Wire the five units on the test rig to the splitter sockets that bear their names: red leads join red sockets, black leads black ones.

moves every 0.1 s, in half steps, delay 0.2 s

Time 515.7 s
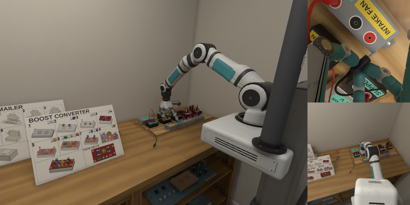C517 R529623559509599513411514457011t500487633i606465635m508512633r493511631l393466635e567501481

R502528501
R502524497
R504514493
R507504486
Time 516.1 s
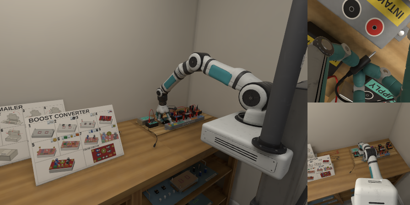C517 R525632562510599514406514468011t500487633i606465635m508512633r493511631l393466635e564511483

R510494482
R509488480
R509488480
R508490484r500500501
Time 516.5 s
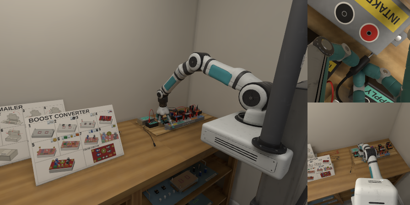C517 R526634560509598515406514468011t500487633i606465635m507513633r493511631l393466635e564509483

R506492492
Rm499498498
hold
hold
